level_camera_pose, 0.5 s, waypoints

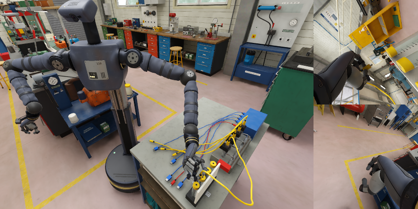R -858 686 658, 3 99 -11, -99 4 10, 17, tips 17 25 106, 17 69 108, 6 43 74, -10 40 66, -21 40 59. L 157 569 284, 52 10 -85, 85 0 52, 0, tips 18 -38 104, 18 -59 107, 6 -45 63, -10 -43 56, -22 -42 51. Base. Camera 807, -3 59 81, 100 4 0
R286671415503599489401504510017t500500500i500500500m500500500r500500500l500500500 L539642321552510415585500552000t500500500i500500500m500500500r500500500l500500500 B500500500

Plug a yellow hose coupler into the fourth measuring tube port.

L538653323552510415585500552000t504474482i508530472r500501500
